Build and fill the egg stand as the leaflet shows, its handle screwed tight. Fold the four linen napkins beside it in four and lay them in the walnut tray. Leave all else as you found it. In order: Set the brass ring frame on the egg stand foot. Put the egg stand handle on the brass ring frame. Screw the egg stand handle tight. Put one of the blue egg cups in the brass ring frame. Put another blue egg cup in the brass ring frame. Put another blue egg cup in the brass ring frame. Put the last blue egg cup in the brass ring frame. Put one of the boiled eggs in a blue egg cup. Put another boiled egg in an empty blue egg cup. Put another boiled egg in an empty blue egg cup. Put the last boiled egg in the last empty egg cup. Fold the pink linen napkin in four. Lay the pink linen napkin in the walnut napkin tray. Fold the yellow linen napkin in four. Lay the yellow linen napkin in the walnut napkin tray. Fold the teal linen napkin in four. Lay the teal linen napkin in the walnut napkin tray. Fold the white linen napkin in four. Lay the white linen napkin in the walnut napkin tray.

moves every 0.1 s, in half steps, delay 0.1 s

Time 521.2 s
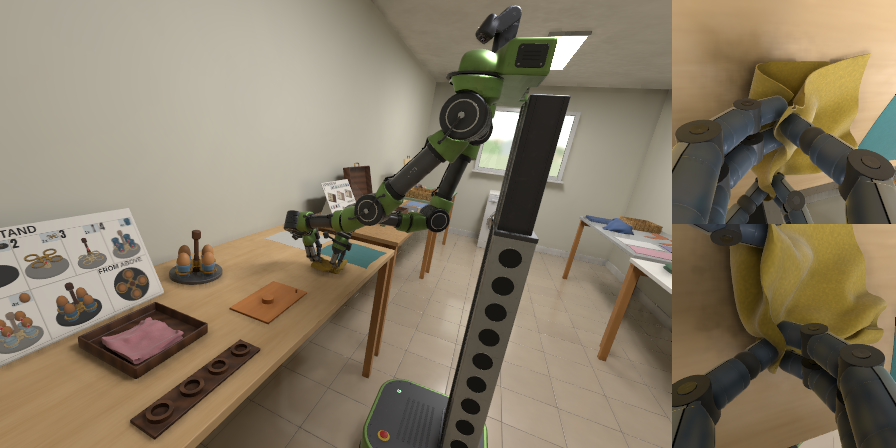C515 R518631561494591541544466583000t500489646i512503647m488502647e615571568 L498631570535591522536466587000t500505645i512494647m488495648e541554501

R493520481507500497500 L493518481507500497500
R497514486 L497512486
R498508492503500499500 L498508492503500499500
R501504496
hold
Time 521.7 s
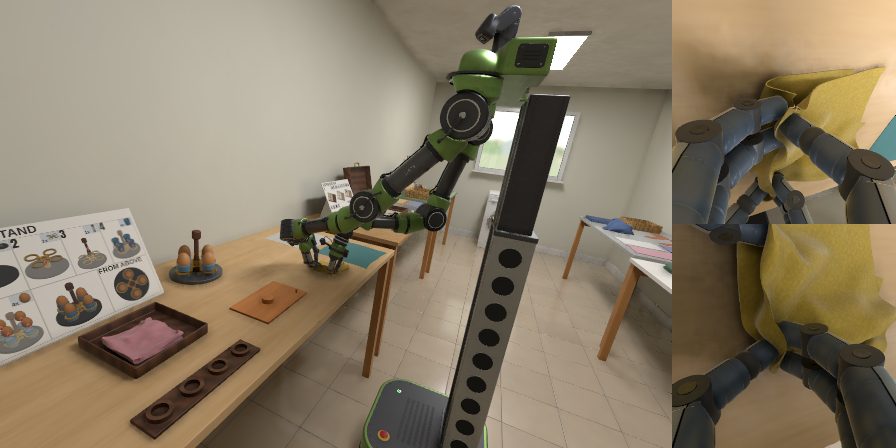C515 R516635558496589545543461582000t500489646i512503647m488502647e611570565 L496635567537589526535461585000t500505645i512494647m488495648e537552500

hold
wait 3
R503500502 L504498501
R505500503
L506496502
hold
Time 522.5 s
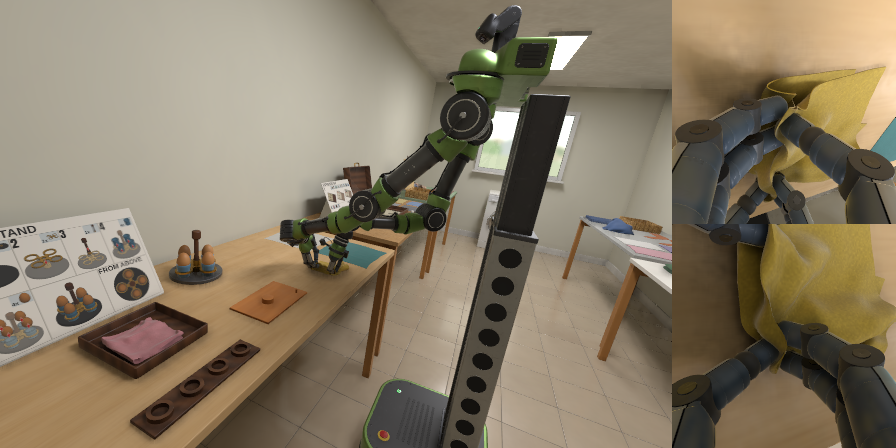C515 R516635558496589545542460581000t500489646i512503647m488502647e611570565 L496635567537589527535460585000t500505645i512494647m488495648e537552500

hold
L503498499
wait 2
R502498501t500507496i500497497m500497497
R502496501t500497499i500509499m500509499
Rt500490500i500517500m500517500
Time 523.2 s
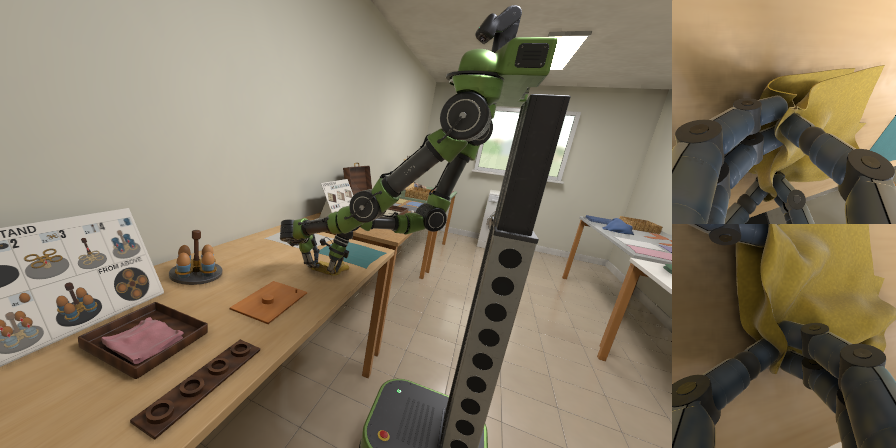C515 R517635558496589545542460581000t500489645i512504647m488503647e611570565 L496635567537589527535460585000t500505645i512494647m488495648e537552500

R500494500t500488501i500518500m500519500
R501494498i500513500m500513500
R501492498t500496500i500506500m500506500
R502490497 L503498499
R502488497
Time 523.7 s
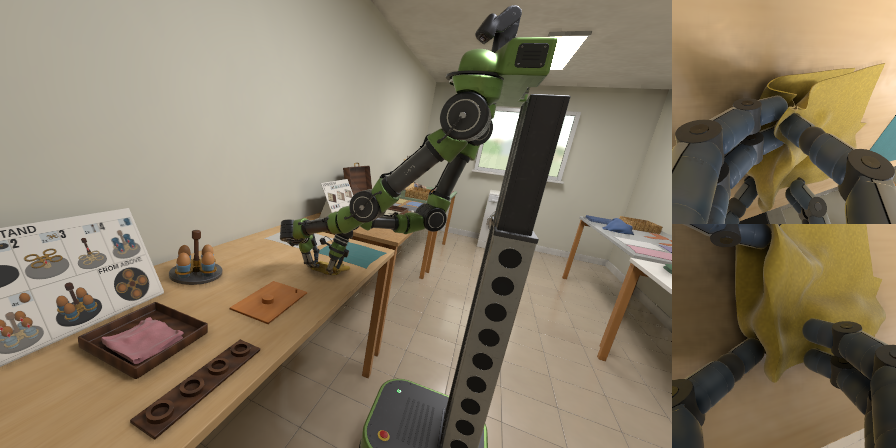C515 R516634558496589545542460581026t500478645i512521646m488521646e611570565 L496635567537589527535460585000t500505645i512494647m488495648e537552500

R503486495
R503484492
R505478489
R503474488
R503472492497502501500
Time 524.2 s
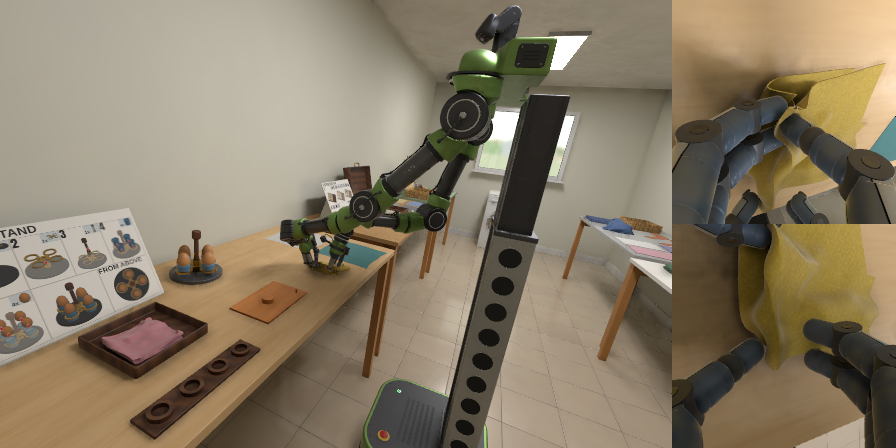C515 R517631556495589545542461581026t500478645i512521647m488521646e611570565 L496635567537589527535460585000t500505645i512494647m488495648e537552500

R503472499493504503500
R503462509486508507500
R505450518479512513500
R507440529474514514500
R508436539471516514500t500499500m500501500
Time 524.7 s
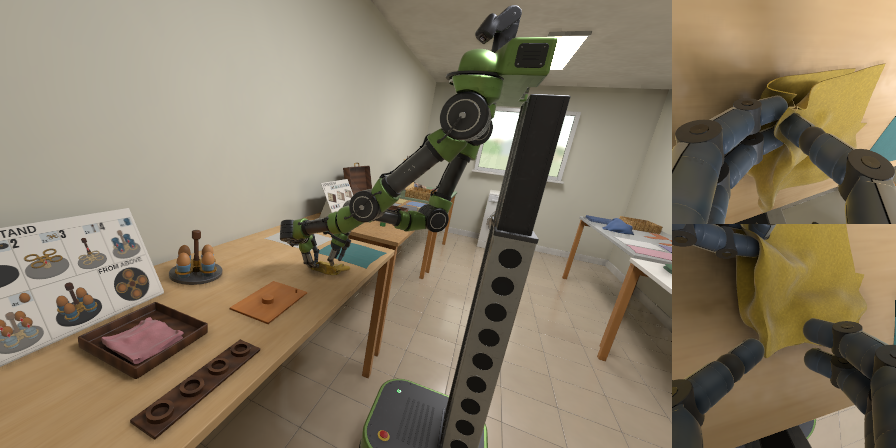C515 R517623557493592538548470582026t500478645i512521647m488521646e613571566 L496635567537589527535460585000t500505645i512494647m488495648e537552500

R506440548473518511500 L504494501499500502500
R506446555476520508500i500502500m500502500 L503488502498500503500
R505454561481520504500t500499500 L508478503493498507500
R504458565482520502500t500498500i500502500m500502500 L509468504489498512500
R504464570484518502500 L514456505486498514500
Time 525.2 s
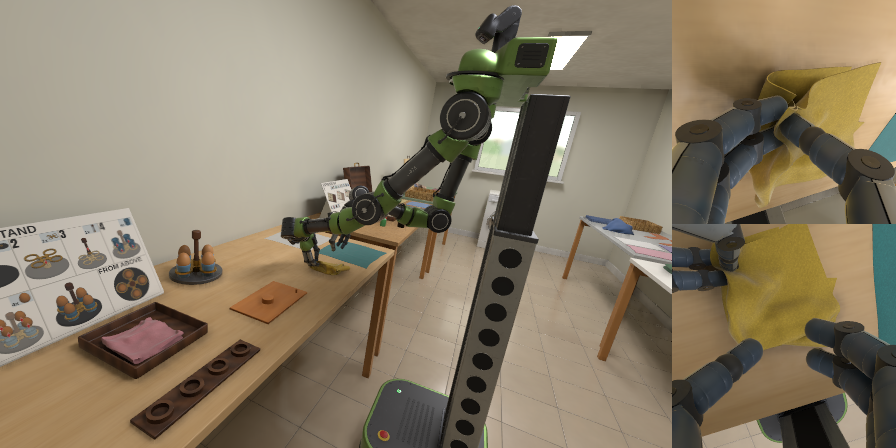C515 R518612567491597521560489579029t500476645i512523647m488523647e619572570 L497633567534591525535463586000t500505645i512494647m488496648e539554499

R502466572484516502500t500498500i500502500m500502500 L518446505483498518500
R502468572486516500500i500501500m500501500 L521440502482496519500
R500470572486516500500t500499500i500502500m500502500 L523440501483496522500
R498470571486516500500t500499500 L524440497488494525500
R496470570486516500500t500498500i500502500m500502500 L528440497494496530500
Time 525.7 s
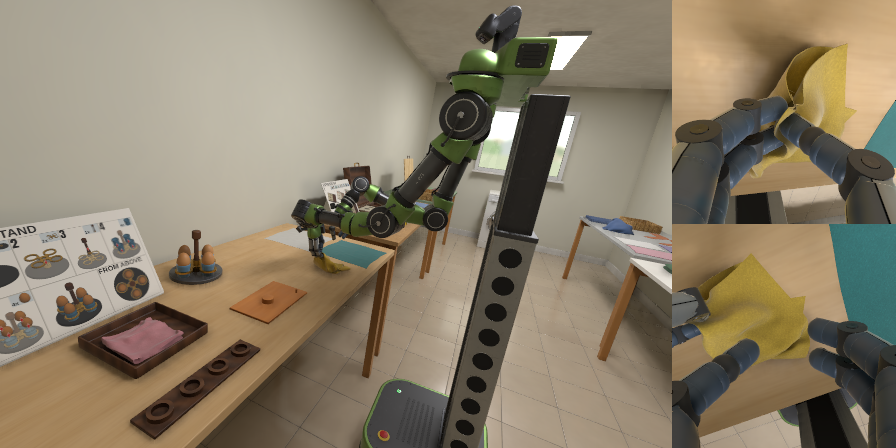C515 R518605582492599511570498572034t500474645i512525647m488525647e618572574 L500622568521597514537479590000t500505645i512494647m488496648e552562496

R495466569487518498500 L531440494498496532500
R490464568488520497500 L533442494499496533500t500486493i500512494m500514493
R485462565492520494500t500499500i500501500m500501500 L533442491499496531500t500484491i500514493m500516492
R481462564494520494500t500499500i500501500m500501500 L534444489499496531500t500485493i500513494m500515493
R477464559496520492500i500501500m500501500 L534442489500496529500t500489495i500510496m500512495
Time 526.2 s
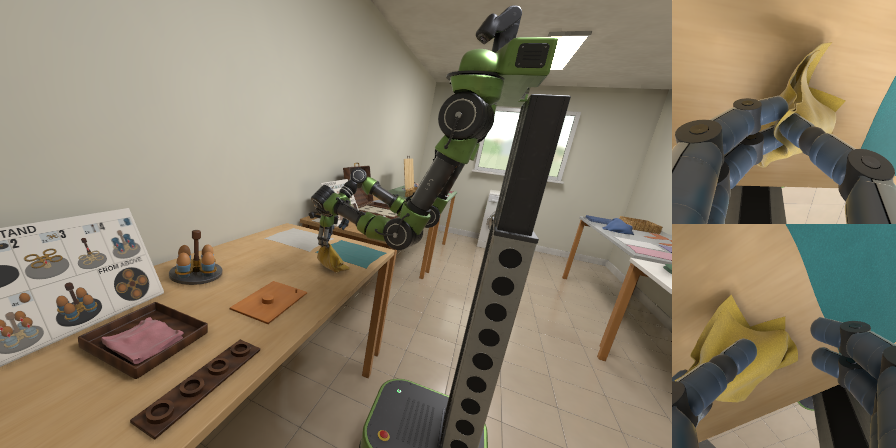C515 R516598597495600502579503561037t500472645i512527647m488527647e612570579 L505610566497599513538489592000t500505645i512494647m488496648e566569490

R478466555496518492500 L534444489500496529500
R481472543497516493500 L531442490500496529500m500512494
R487480527499510494500 L529442488500496529500i500510495
R493488514499506497500 L527440489503496528500
L525440488507498526500
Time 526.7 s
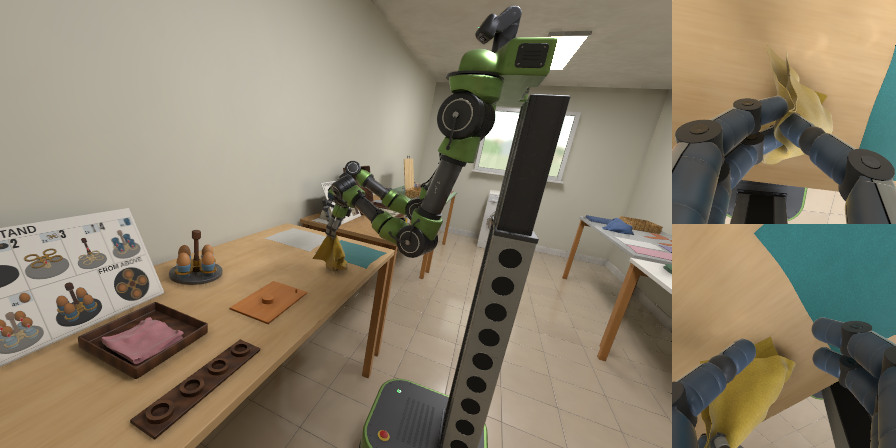C515 R512592607500600500585500552038t500471645i512527647m488527647e603567585 L511598564476596513537497593000t500505645i512494647m488496648e576572484

L522440488509498526500
L521440490510498524500
L521438490510498524500
L521440490512498522500
L518438491512498522500
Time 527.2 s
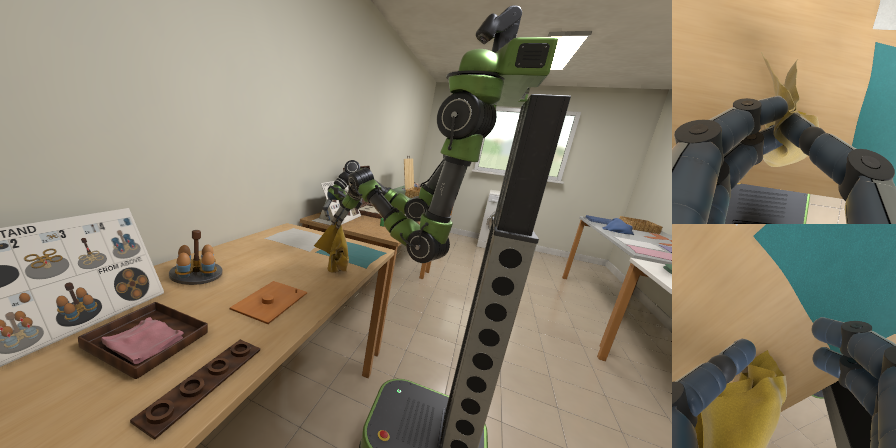C515 R512592607500600500586500551038t500471645i512527647m488527647e602566585 L515585562458589519536497593000t500505645i512494647m488496648e583573478

L518440491512498522500
L517440490510498524500
L516442491510498521500
L513448492508498520500
L510456492509500516500
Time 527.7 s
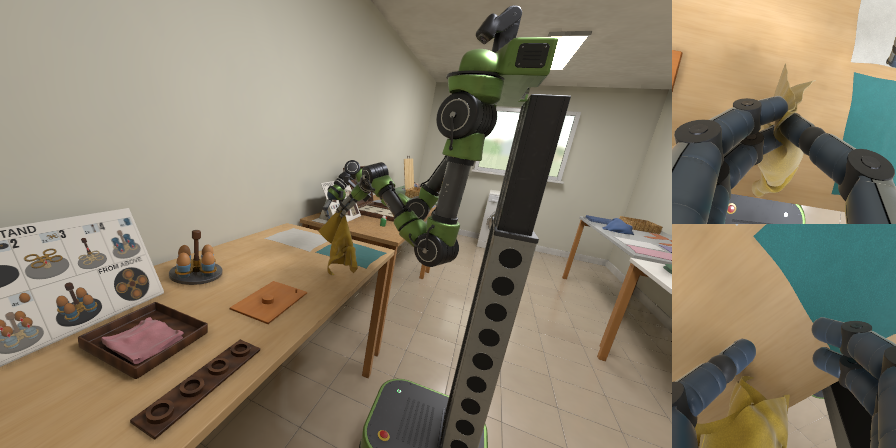C515 R512592607500600500586500551038t500471645i512527647m488527647e602566585 L518572561445579525535495594000t500505645i512494647m488496648e588574473

L508470496507500512500
L505480496504500508500
L504490498
hold
hold
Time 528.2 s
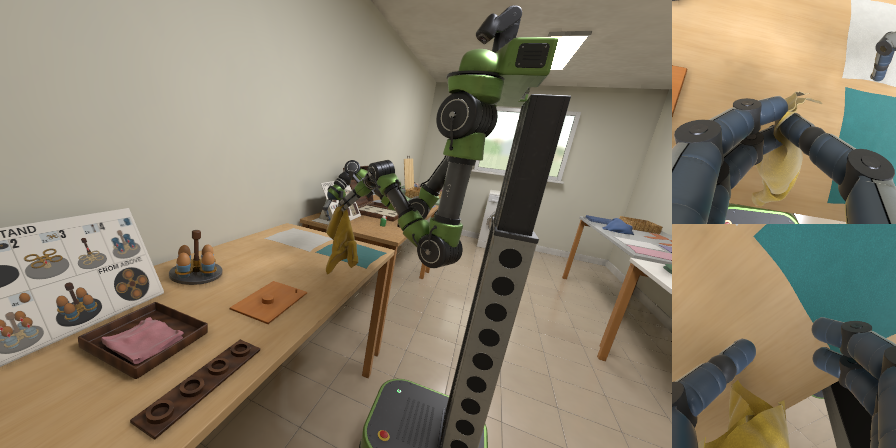C515 R512592607500600500586500551038t500471645i512527647m488527647e602566585 L519567560439574528535494593000t500505645i512494647m488496648e590574471

hold
hold
hold
R502498497
hold
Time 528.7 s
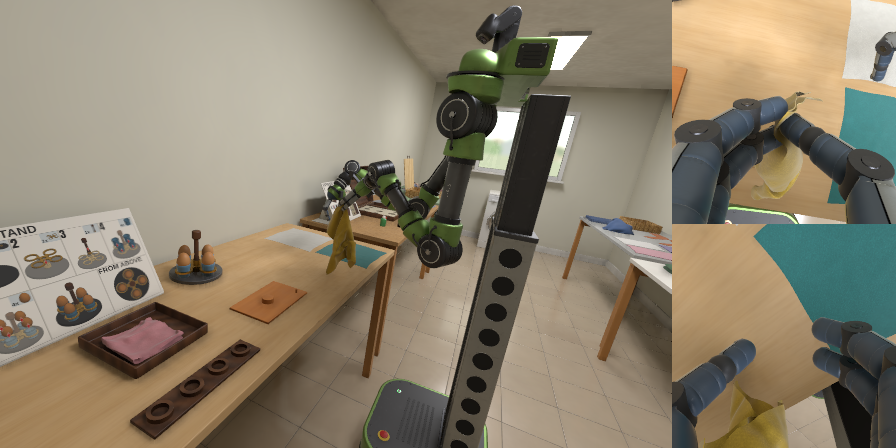C515 R512592607500600500586500551038t500471645i512527647m488527647e602566585 L519567560439574528535494593000t500505645i512494647m488496648e590574471

hold
R501498498
hold
hold
hold
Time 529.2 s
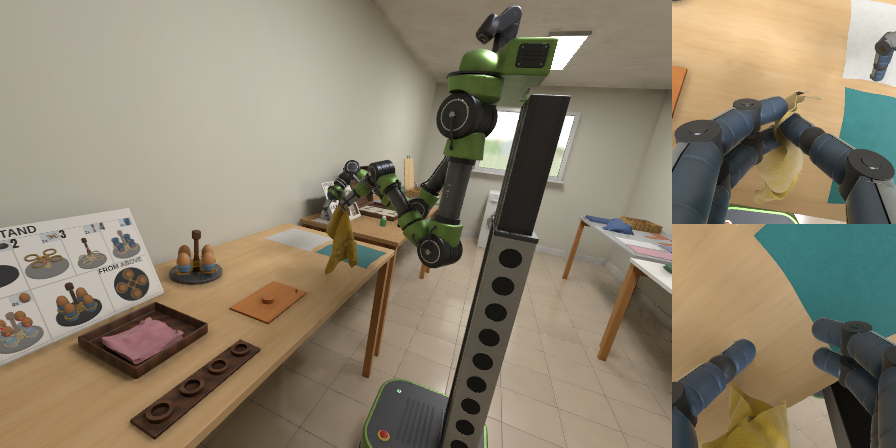C515 R512592607500600500586500551038t500471645i512527647m488527647e602566585 L519567560439574528535494593000t500505645i512494647m488496648e590574471

hold
hold
hold
hold
hold
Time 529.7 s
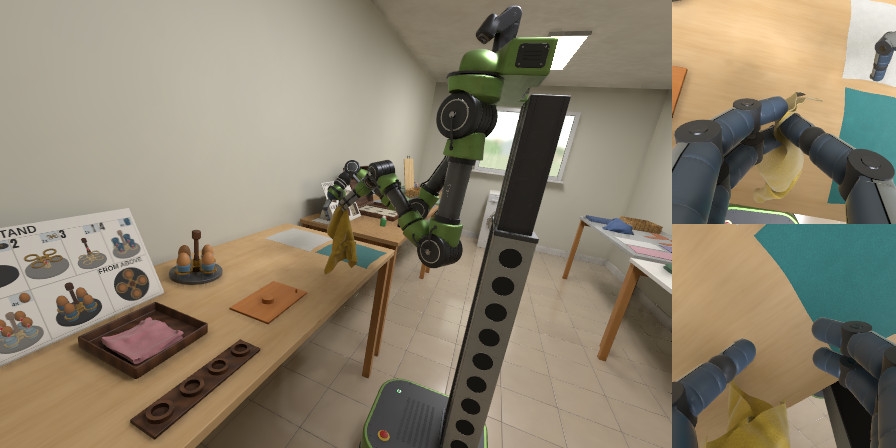C515 R512592607500600500586500551038t500471645i512527647m488527647e602566585 L519567560439574528535494593000t500505645i512494647m488496648e590574471

hold
hold
hold
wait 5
R502496494497502498500
R501496488492506497500
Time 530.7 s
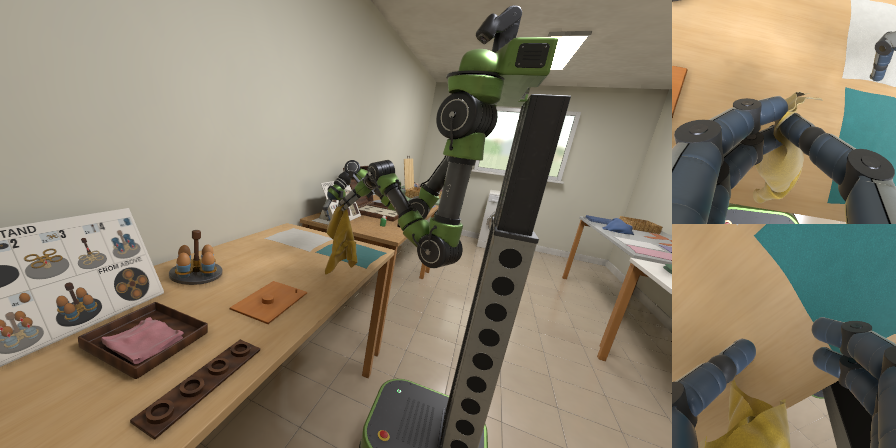C515 R512592607500600500586500551038t500471645i512527647m488527647e602566585 L519567560439574528535494593000t500505645i512494647m488496648e590574471

R499492480486510495500
R499490473480516491500
R499486466473518489500
R499484463472520488500t500501500m500499500
R500484461469520489500
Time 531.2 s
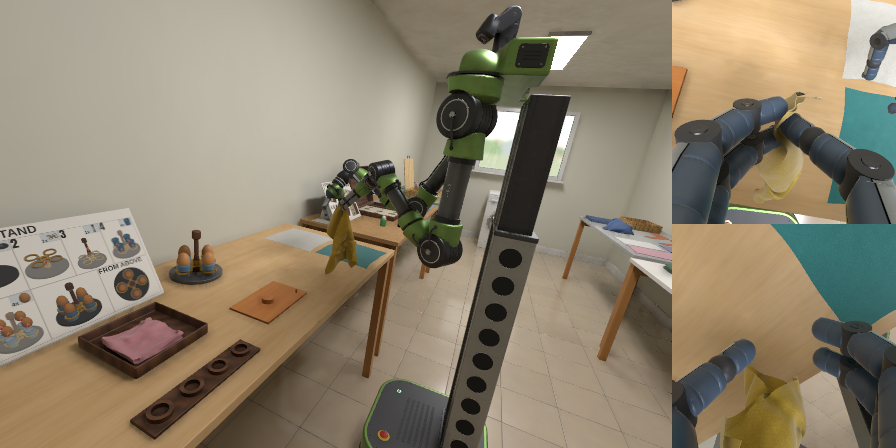C515 R511590602504599487590502543038t500471645i512527647m488527647e600566586 L519567560439574528535494593000t500505645i512494647m488496648e590574471

R498484460469522489500i500499500
R498486460469522489500
R498486460470522487500t500501500m500499500
R500486461470520487500
R500488464472518488500
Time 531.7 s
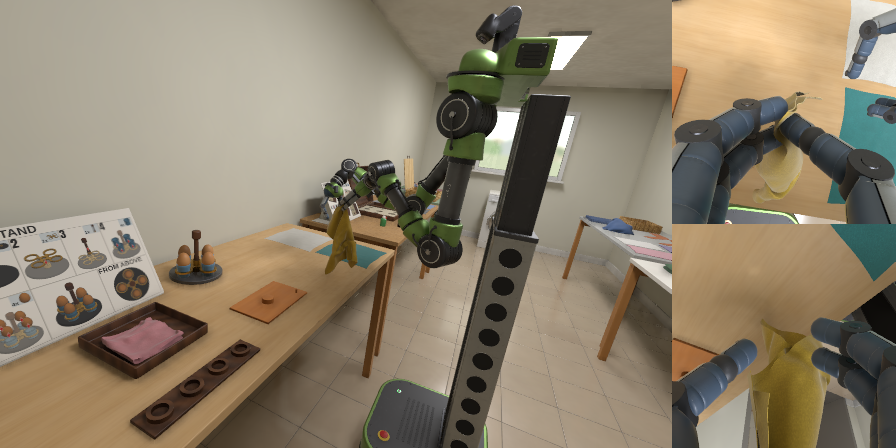C515 R511587593509593464596502528036t500473645i512527647m488526647e598565587 L519567560439574528535494593000t500505645i512494647m488496648e590574471

R500490471478516493500
R499492480484512494500
hold
R502496494496502499500
hold
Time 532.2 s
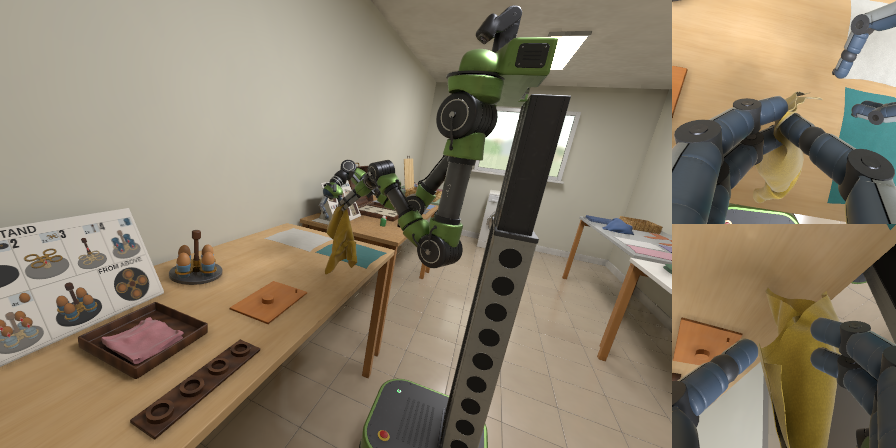C515 R510585588510587451598500519036t500473645i512526647m488526647e598564587 L519567560439574528535494593000t500505645i512494647m488496648e590574471

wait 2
R502500497i500499500
R503500495m500499500
R505500489t500504499i500497499m500497499
R507500486t500502500i500498500m500498500
R508500481t500504499i500497499m500497499
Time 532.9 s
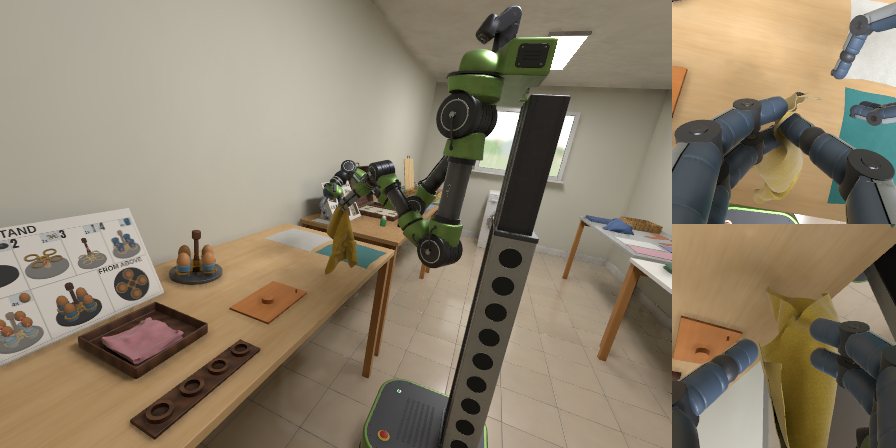C515 R510585587509587451598500519034t500474645i512525647m488525647e598565587 L519567560439574528535494593000t500505645i512494647m488496648e590574471

R509500480t500501500i500498500m500499500
R507500478t500503499i500497499m500497499
R507502478t500500501i500499501m500499501
R507502478t500503500i500498500m500498500
R509502480t500508498i500494499m500494499
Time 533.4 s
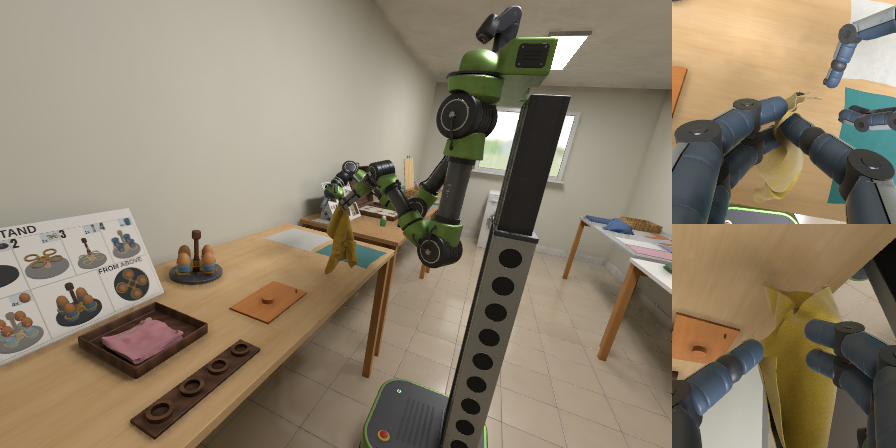C515 R511586583509587451598500519027t500477645i512522646m488522646e600566585 L519567560439574528535494593000t500505645i512494647m488496648e590574471

R509500480t500499500i500500501m500500501
R508502481t500497501i500501501m500501501
R511500483i500503501m500503501
R513500485
R514498486
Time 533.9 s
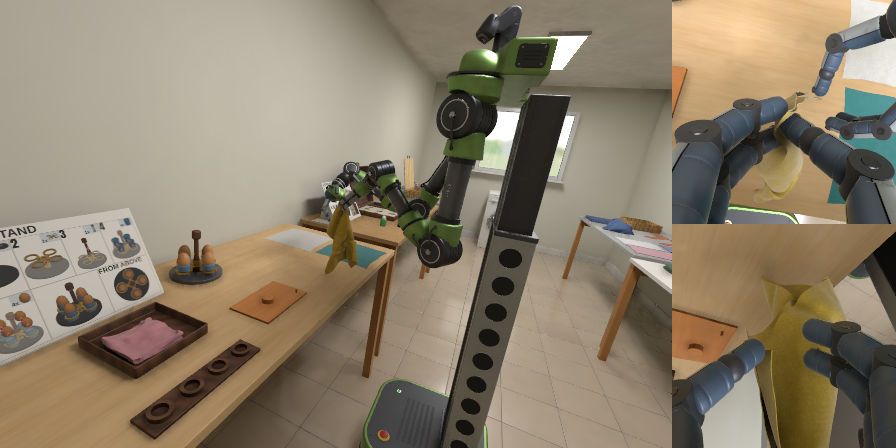C515 R513586579509587451598500519026t500477645i512521647m488521647e602567583 L519567560439574528535494593000t500505645i512494647m488496648e590574471

R514496486
R511496488
R507496490
hold
R502498497
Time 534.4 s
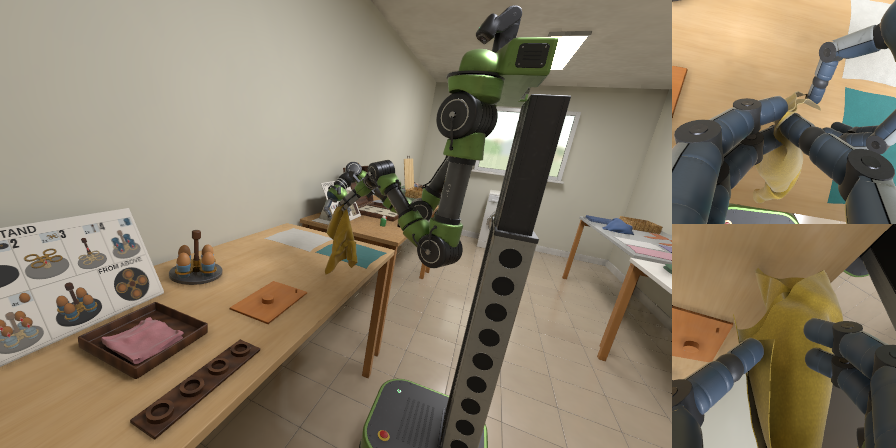C515 R515586577509587451598500519028t500477646i512522647m488522647e604568582 L519567560439574528535494593000t500505645i512494647m488496648e590574471

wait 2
R499500497
R498502496
R494504494
R494504494t500504500i500495500m500495500
R494502494t500505500i500494500m500494500
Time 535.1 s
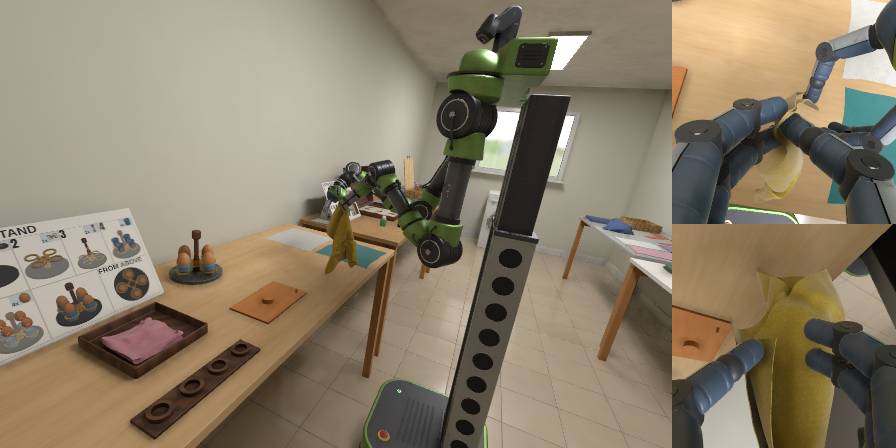C515 R514586576509587451598500519028t500477646i512522647m488522647e604568582 L519567560439574528535494593000t500505645i512494647m488496648e590574471

R494502494t500505500
R496500495t500505500i500494500m500494500
R496500495t500505500i500494500m500494500
R497498498t500505500i500494500m500494500
R497498498t500505500i500494500m500494500
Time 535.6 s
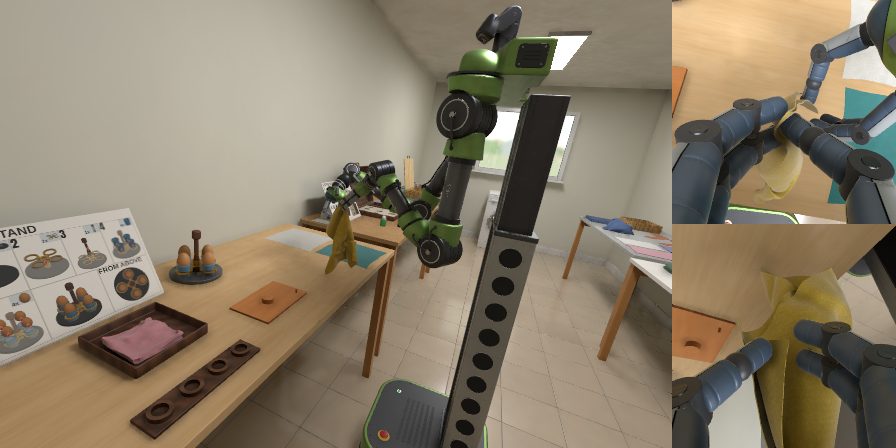C515 R513587575509587451598500519013t500484646i512514647m488514647e603567581 L519567560439574528535494593000t500505645i512494647m488496648e590574471

R497498498t500505500i500494500m500494500
R497500498t500505500i500494500m500494500
Rt500505500i500494500m500494500
Rt500505500i500494500m500494500
Rt500505500i500494499m500494499
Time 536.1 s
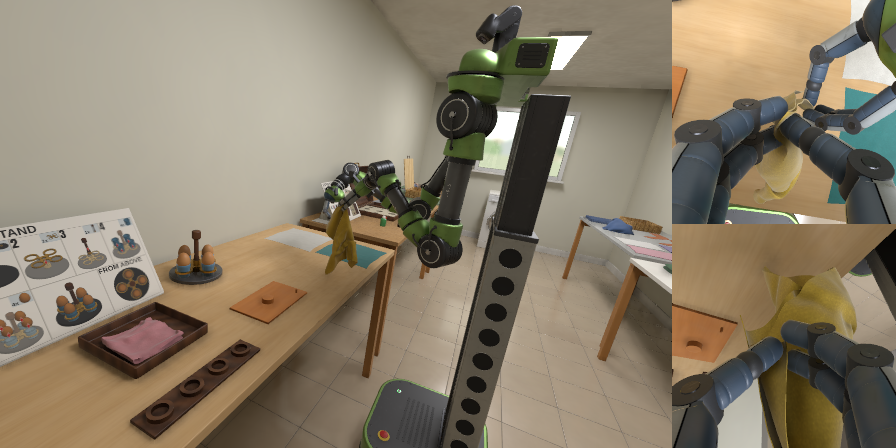C515 R512587575509587451598500519000t500491646i512506647m488506647e602567581 L519567560439574528535494593000t500505645i512494647m488496648e590574471

Rt500506500
Rt500503499
Rt500512494i500491496m500489495
Rt500520488i500484492m500482491
Rt500526484i500479489m500477488
Ri500481489m500478488
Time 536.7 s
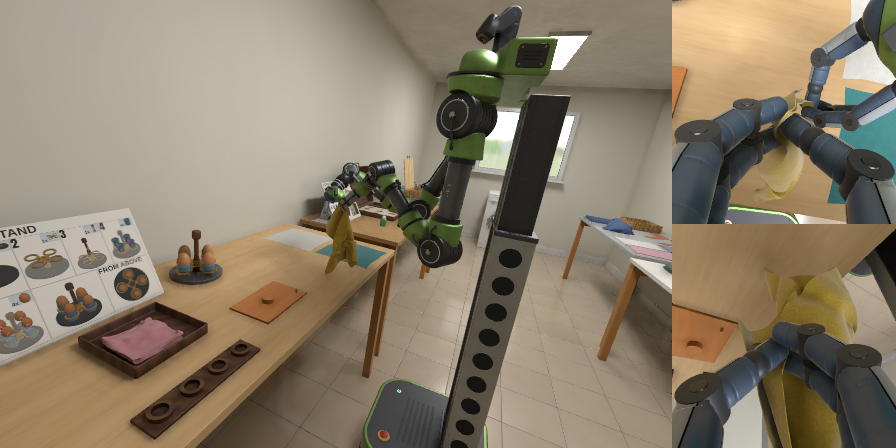C515 R512587575509587451598500519000t500495645i512500646m488503647e602567581 L519567560439574528535494593000t500505645i512494647m488496648e590574471

hold
Rt500523486
hold
hold
hold
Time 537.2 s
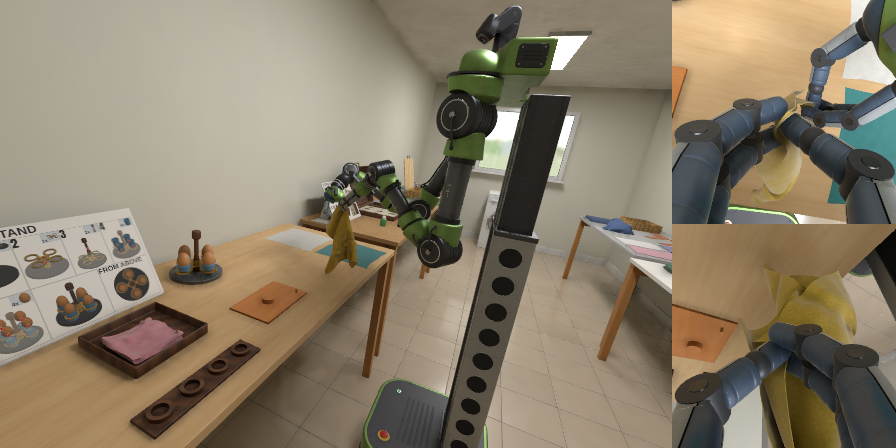C515 R512587575509587451598500519000t500496645i512498646m488503647e602567581 L519567560439574528535494593000t500505645i512494647m488496648e590574471

hold
hold
hold
hold
hold
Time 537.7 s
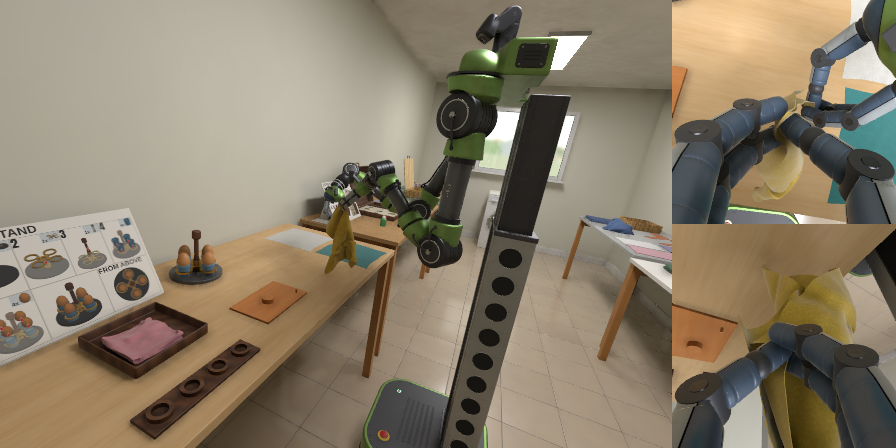C515 R512587575509587451598500519000t500496644i512498646m488503648e602567581 L519567560439574528535494593000t500505645i512494647m488496648e590574471

hold
hold
hold
hold
hold
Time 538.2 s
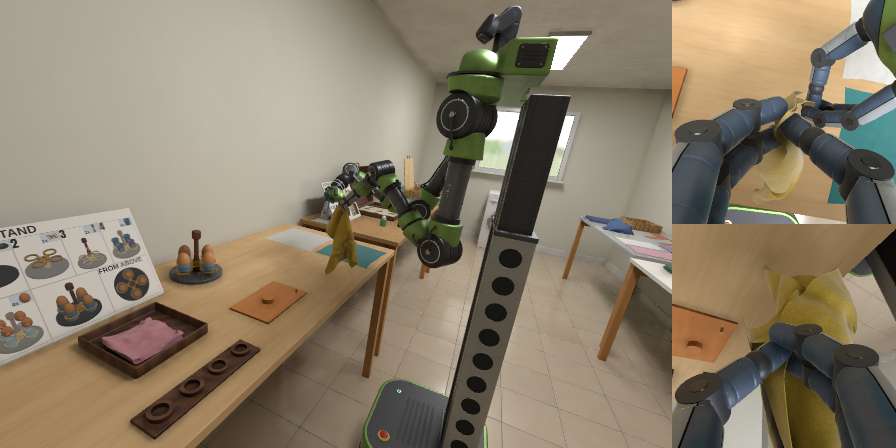C515 R512587575509587451598500519000t500496644i512498646m488503648e602567581 L519567560439574528535494593000t500505645i512494647m488496648e590574471

hold
R502496501
R504494505502498501500
R506490509
R510486514502496504500 L502500501
R512480518502494504500 L502502501
R513476521504492505500 L501504503
R512472522504492505500 L501504503
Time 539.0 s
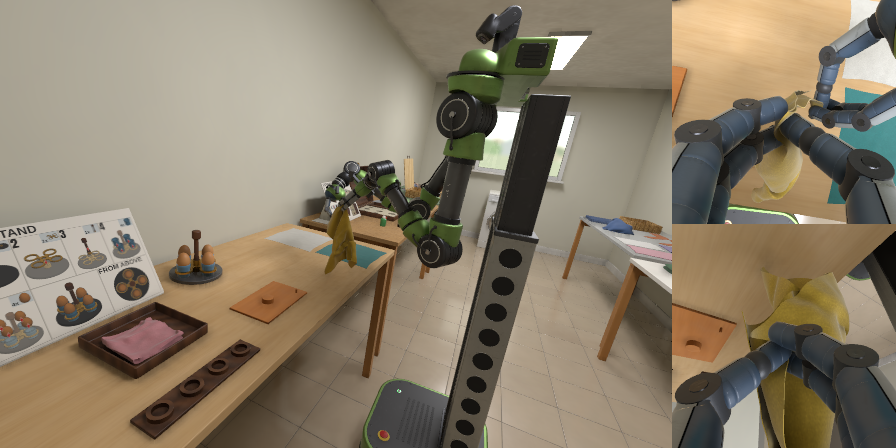C515 R513585577509587452598501521000t500496644i512498646m488503648e602567582 L519567560439574528535494593000t500505645i512494647m488496648e590574471

R512470522506492506500 L502504504
R513468521505492503500 L502506504
R512466518505492503500 L502506504
R513466516505492503500 L501508503
R514466514505494503500 L501510503
